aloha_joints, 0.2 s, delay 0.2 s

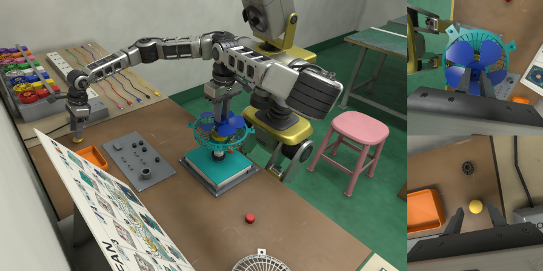R joints 83 43 -91 51 -93 66 8, 624 -394 48, 29 0 -96, 1 -100 0, 54. L joints 116 25 -89 124 -64 87 9, 274 41 219, 0 0 -100, 100 1 0, 21. Torso joints 341. Base. Camera 780 585 718, -49 -61 -62, -79 61 2
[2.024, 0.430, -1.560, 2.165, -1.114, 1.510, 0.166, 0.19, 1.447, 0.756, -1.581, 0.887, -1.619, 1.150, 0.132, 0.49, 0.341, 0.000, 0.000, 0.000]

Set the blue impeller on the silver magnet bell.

[2.016, 0.431, -1.563, 2.169, -1.125, 1.506, 0.167, 0.00, 1.446, 0.756, -1.581, 0.886, -1.619, 1.149, 0.132, 0.49, 0.341, 0.000, 0.000, 0.000]
